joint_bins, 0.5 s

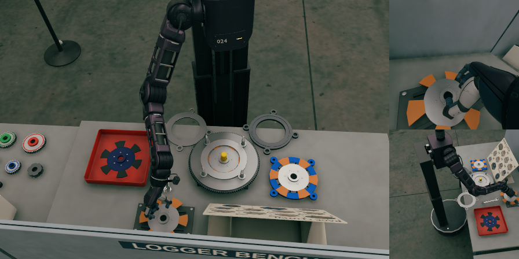R joints 22 30 -21 66 3 -46 88, 575 -341 916, 37 23 -90, 51 -86 0, 31, tips 13 9 91, 13 70 91, 5 36 62, -8 34 55, -18 33 50. Torso joints 872. Base. Camera 1127 -199 2170, -58 2 -81, 13 99 -7

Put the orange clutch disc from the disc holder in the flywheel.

133 119 127 107 120 142 130 101 128 128 128 128 128 128 128 128 128 128 128 128 128 128 128 128 128 128 128
